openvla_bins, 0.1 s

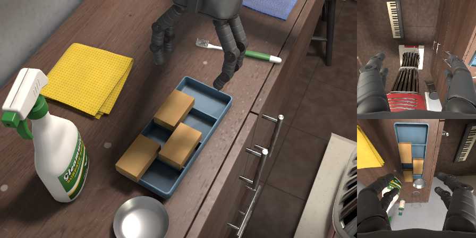R 24 -86 639, -15 77 62, 87 40 -28, 89, tips 18 -55 147, 18 50 147, -18 50 147, -18 -50 147. L 386 79 401, 2 55 83, -89 -37 27, 126, tips 18 74 147, 18 -74 147, -18 -74 147, -18 74 147. Camera 675, -2 -56 -83

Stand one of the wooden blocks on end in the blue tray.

122 128 137 118 122 132 147 128 130 128 128 125 128 128 125 128 128 131 128 128 128 128 128 128 128 255 128 128 128 128 128 128 128 128 128 128 128 128
